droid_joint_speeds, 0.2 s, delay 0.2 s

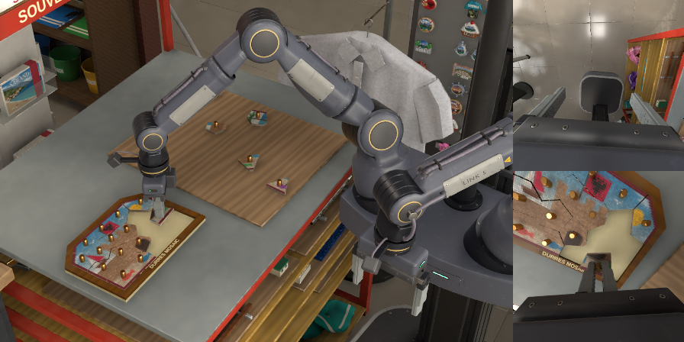R joints 33 32 -12 83 -11 52 14, 414 -539 79, 0 0 -100, -77 -64 0, 11. L joints -30 28 -4 93 -17 70 34, 441 66 236, 0 0 -100, 0 -100 0, 110. Torso joints 528. Base. Camera 1308 476 1281, -60 -49 -63, -62 78 -1

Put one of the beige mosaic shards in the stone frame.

[-0.11, 0.14, -0.02, -0.07, 0.01, -0.05, 0.22, 1.00, 0.00, 0.00, 0.00, 0.00, 0.00, 0.00, 0.00, 0.00, 0.000, 0.000, 0.000, 0.00]
